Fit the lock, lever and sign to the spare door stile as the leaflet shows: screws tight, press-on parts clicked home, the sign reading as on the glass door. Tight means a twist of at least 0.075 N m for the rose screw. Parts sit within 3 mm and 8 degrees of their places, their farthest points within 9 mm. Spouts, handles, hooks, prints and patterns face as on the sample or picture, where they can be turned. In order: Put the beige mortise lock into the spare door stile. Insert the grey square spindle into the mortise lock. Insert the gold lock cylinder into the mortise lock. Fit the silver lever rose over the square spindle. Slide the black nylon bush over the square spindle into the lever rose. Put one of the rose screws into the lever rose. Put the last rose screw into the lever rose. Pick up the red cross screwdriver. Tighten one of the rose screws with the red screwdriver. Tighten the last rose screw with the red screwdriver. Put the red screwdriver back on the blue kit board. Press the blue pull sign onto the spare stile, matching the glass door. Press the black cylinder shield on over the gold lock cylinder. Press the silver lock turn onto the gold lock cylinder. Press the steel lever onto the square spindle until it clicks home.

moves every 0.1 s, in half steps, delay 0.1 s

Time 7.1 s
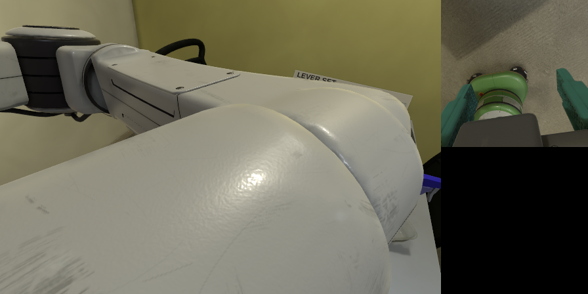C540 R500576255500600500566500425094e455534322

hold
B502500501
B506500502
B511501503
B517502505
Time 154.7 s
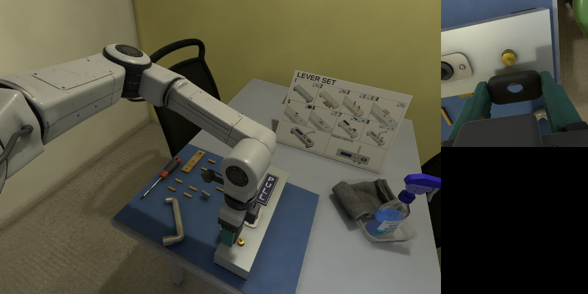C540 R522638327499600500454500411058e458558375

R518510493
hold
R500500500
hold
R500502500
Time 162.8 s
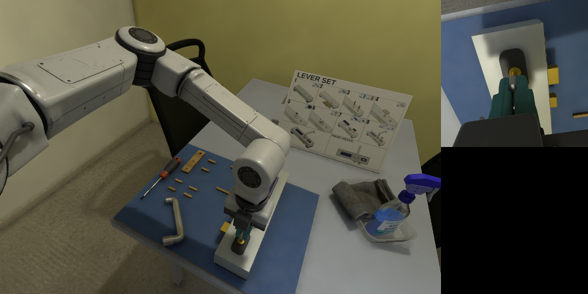C540 R524636326500600500411500546007e463549374

hold
R500502500
R500508500
R498514500
R498518500
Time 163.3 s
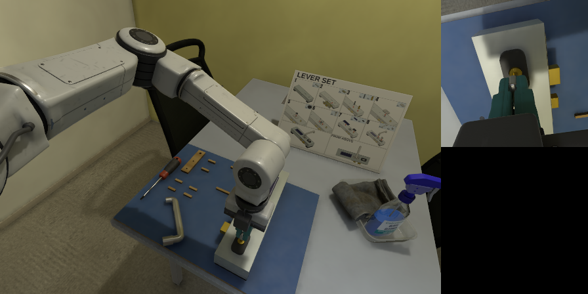C540 R524637326500600500411500546007e463550374

R500520500
R500522500
R500524500
R500528500
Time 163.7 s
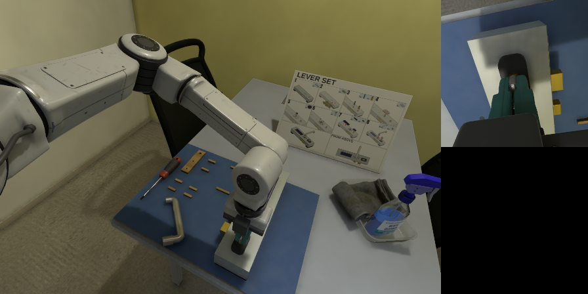C540 R524641326500600500411500546007e464553374

R500534500e506518496
R498536500e502516498
hold
hold
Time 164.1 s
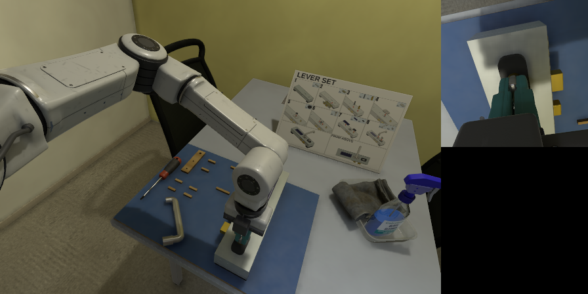C540 R524641327500600500411500546007e464552374

R500528500
R500518500
R500510500
R500502500500500500510
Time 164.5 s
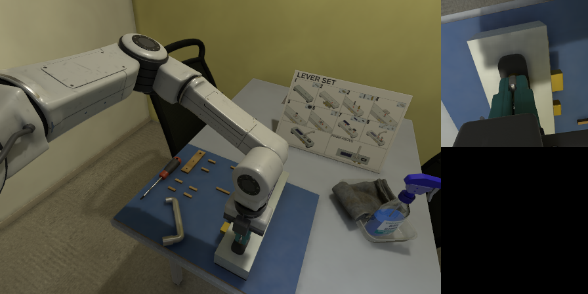C540 R524641326500600500411500546007e464552374

R502500500500500500507
hold
hold
hold
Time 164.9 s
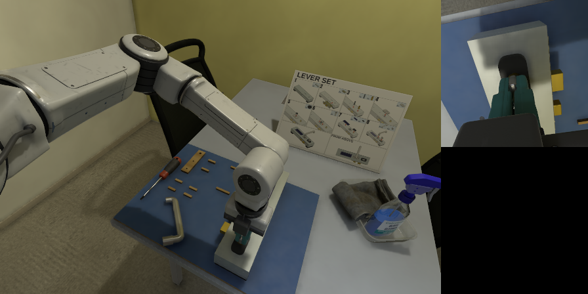C540 R524641326499600500411499546011e464552374

hold
R498496498
R498480498
R496462500502496498500
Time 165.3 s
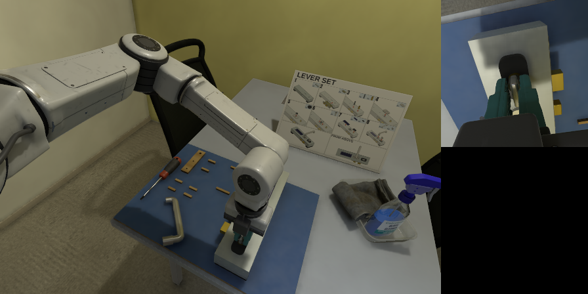C540 R524638326500600500411500546014e464551374

R484452503508478497500e488462507
R470456506514458495523e488458505
R455484509522436494500e494472504
R441512510528420496500e506498500
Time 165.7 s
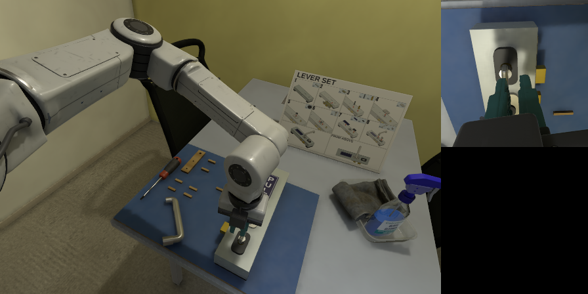C540 R518632328502599510402500518014e461544375

R437528510530412502500
R437530510530410506500
R437532510529410510500e527540488
R435532511527410516500e523546486
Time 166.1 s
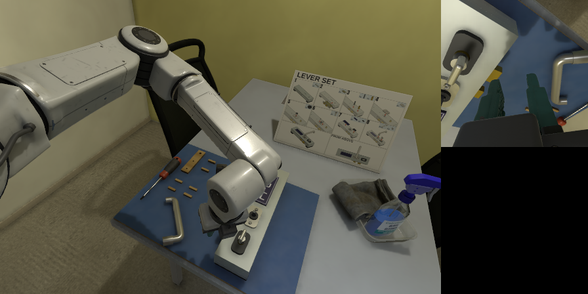C540 R503639331482594529415500447037e466551374

R435532511525410520500e509550491
R435534511522410523500e492556495
R435532513516412527500e474558498
R435532513512412529500e458556501
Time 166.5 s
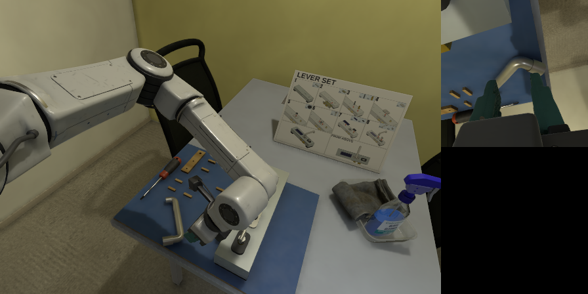C540 R490645333452585522458499409037e464562372

R435532511508412530500e442554504
R441530510504416530500e432548505
R452524507500434524500
R466516504497454516500
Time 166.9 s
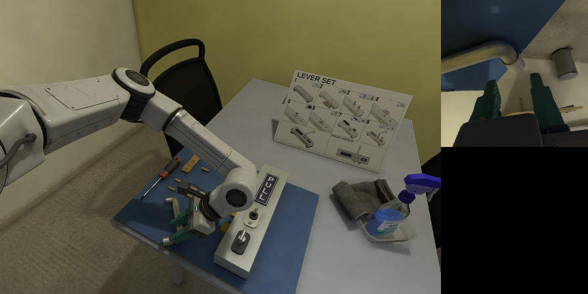C540 R478651335431572489516500401037e451572373

R482510503499476508500
hold
R500500500500500500500
hold
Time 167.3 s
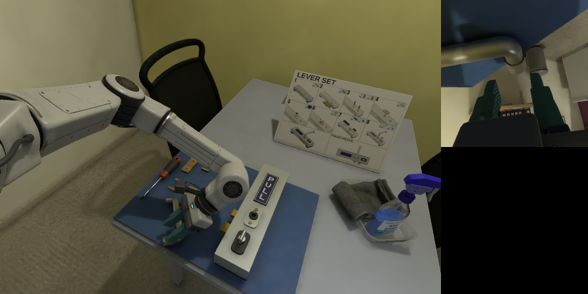C540 R476652335430569481527500404037e448574373

hold
R500498500500500500500
R498506496
R497518492
R497528492
R500528494
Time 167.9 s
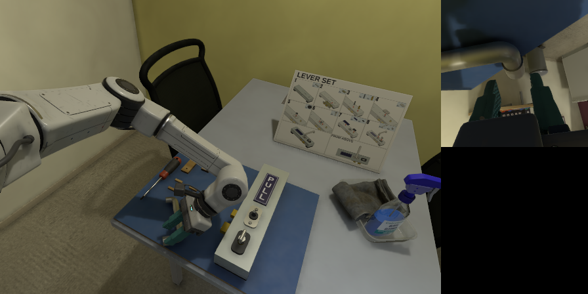C540 R475656334430569481527500404037e448577372

R500526496
R500524498
R500518500500500500463
hold
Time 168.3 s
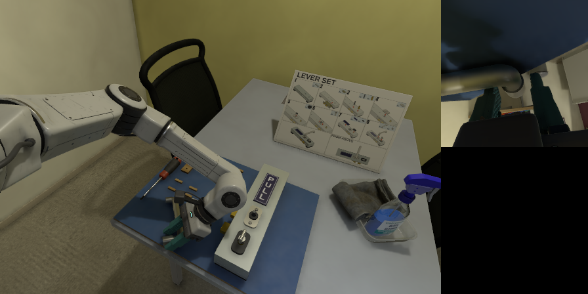C540 R475661334430569481527500404037e449580371

hold
hold
hold
hold
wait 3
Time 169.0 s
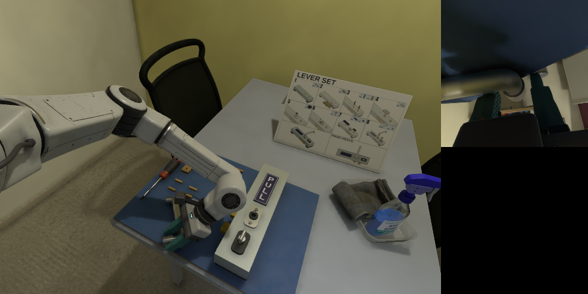C540 R475661334430569481527500404033e449580371

hold
hold
hold
R500488500
R500468500500502498500e497478510
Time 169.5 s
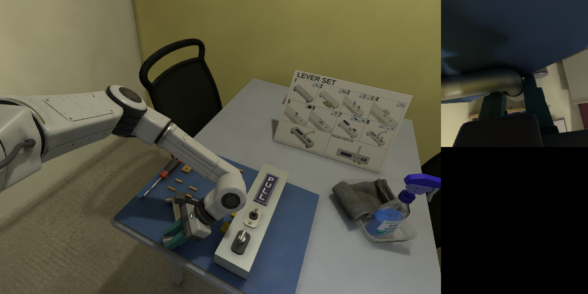C540 R475660334430569480527500404024e449580371

R515448507503512492500e505458516
R541434517507530479500e521442517
R568438525506550466500e533430516
R589456534501566454500e531430514
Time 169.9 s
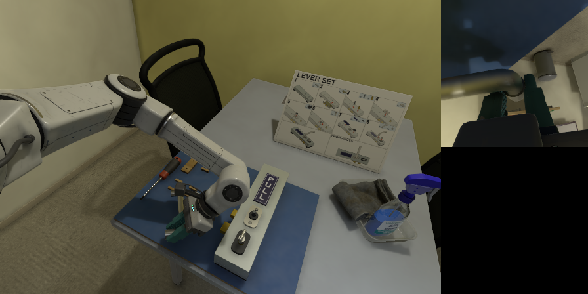C540 R483649337439579496506499400024e452568374

R599472537494576448500e517440511
R601476537488578447500e489450513
R597476535480576447500e465462512
R590478532472576450500e445480512
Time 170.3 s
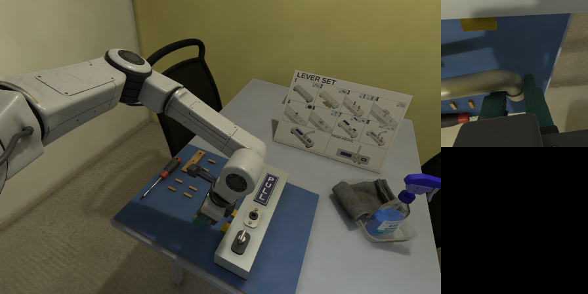C540 R504643344477597511450498413024e451558377

R580478525467574454500e436496508
R567478517463570460500e442500506
R557478512462566467500e458522499
R551482507456566475500e476544494
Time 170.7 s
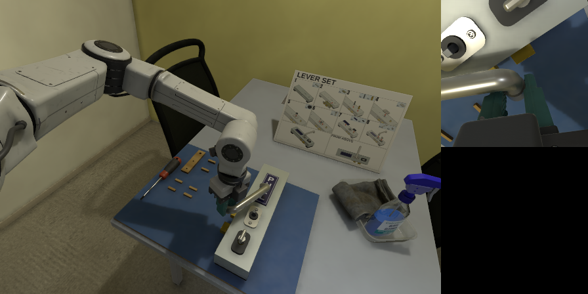C540 R518640348503600492415498447024e440559378

R544482501452566479500e501558488
R542480495449568486500e537558483
R537480491445572492500e577548479
R535480490446570500500e612530472
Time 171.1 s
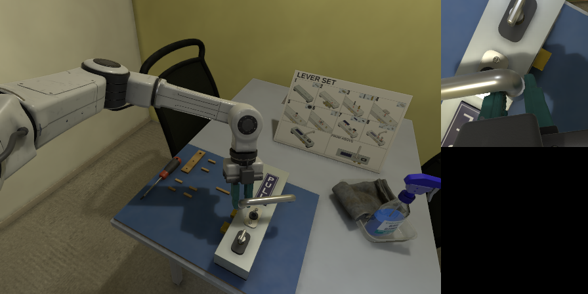C540 R527636347500589455400498496024e448570374

R531482490450564505500e634504465
R525490490461554509500e631492459
R520504495472538508500e605502455
R512510499484522503500e566512465
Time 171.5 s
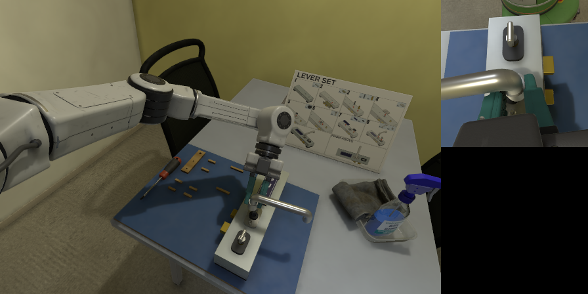C540 R533634345468568433409499542024e475571366

R504508500494510500500e527510482
Re504504496
hold
hold
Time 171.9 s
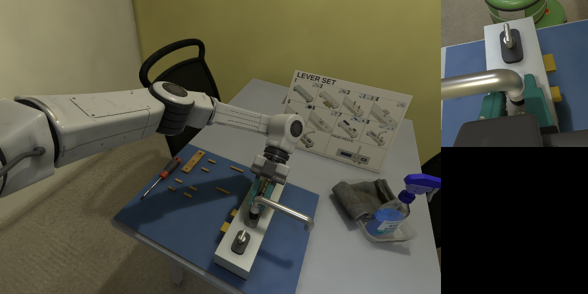C540 R534635345465566433411499546024e478572363

R500504500
R500512500498500498500
R500516500
R500516500
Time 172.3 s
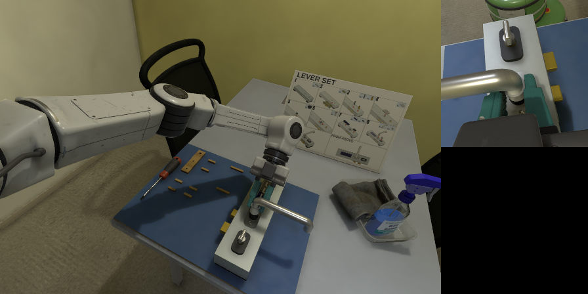C540 R534638345465566433411500546024e479574362

R500516500
R500518500
hold
R500502500
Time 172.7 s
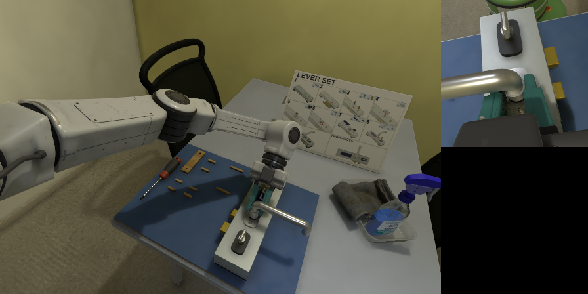C540 R534641345465565433411500546024e480575361

R500502500500500498500
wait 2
R500500500
R500500500500500500510
R500500500500500500509
hold
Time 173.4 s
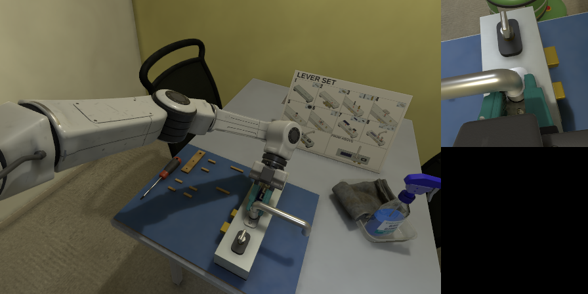C540 R534641345465565433411500546024e480575361

hold
hold
hold
R502498502
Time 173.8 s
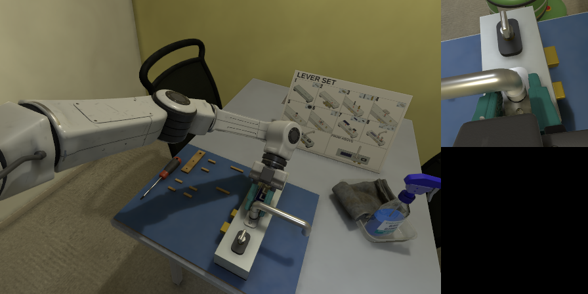C540 R534641345465566433411500546033e480576361

R507488510
R512476521
R519462537
R523456545502498500500
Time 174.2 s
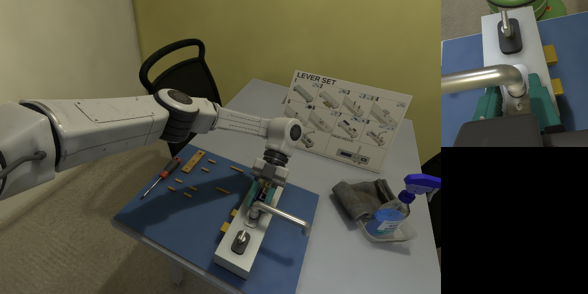C540 R536638349465565433411500546033e483573359

R516462531510484497500e487468521
R507472514518468493500e428466557
R501478508522458492500
R498482496526448494500e385492554
